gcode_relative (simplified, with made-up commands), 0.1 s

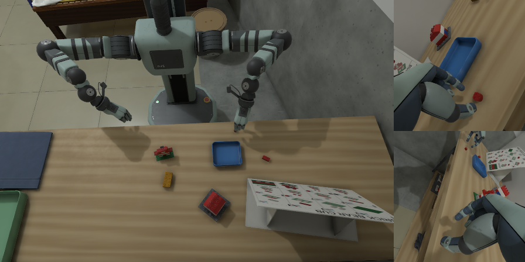R 377 -202 62, 2 4 -100, 36 93 5, 21, tips 12 15 105, 13 62 105, 5 37 62, -8 34 55. L 429 307 44, 4 -1 -100, -95 30 -4, 16, tips 12 -20 104, 13 -59 105, 5 -36 62, -8 -34 55. Base. Camera 911 158 1037, -42 -3 -91, 2 100 -4

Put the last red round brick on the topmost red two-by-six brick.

T1 G91 G1 X0.0 Y0.0 Z0.0 A0.0 B0.0 C0.0 S21.4
T2 G91 G1 X0.4 Y0.1 Z-0.9 A0.0 B0.0 C1.0 S15.0
